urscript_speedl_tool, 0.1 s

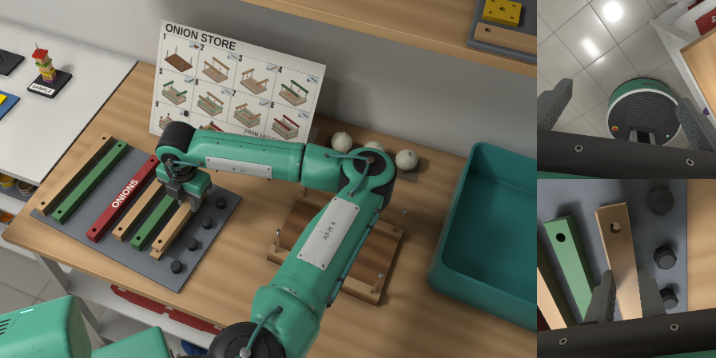R -160 993 640, 1 100 -1, 89 -1 -46, 23. L -702 849 521, 0 100 0, 91 0 40, 110. Base. Camera 1060, 2 81 58, 100 -2 0

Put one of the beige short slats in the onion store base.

speedl(in_tool([0.090, 0.168, -0.097, -0.01, 0.00, -0.09]), a=5) # right
rq_move(255) # right
speedl(in_tool([0.000, 0.000, 0.000, 0.00, 0.00, 0.00]), a=5) # left
rq_move(0) # left
set_base([0.000, 0.000, 0.00])
